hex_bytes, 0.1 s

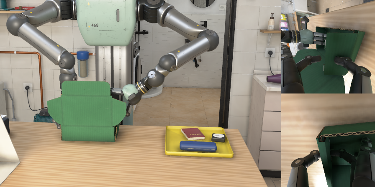R -320 578 1567, -6 100 -7, 100 6 -7, 4, tips 0 -11 128, 23 91 138, 0 11 130, -23 82 144. L -122 471 1549, -80 60 4, 60 80 -3, 31, tips 0 24 128, 23 -101 131, 0 -24 131, -23 -102 129. Base. Camera 595, 0 25 97, 100 -1 0

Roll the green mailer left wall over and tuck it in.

800800800800800800FFF8008008008008008008008008008008008008027DF8038A68047FEC0E800800800800800800800800800800800800800800800
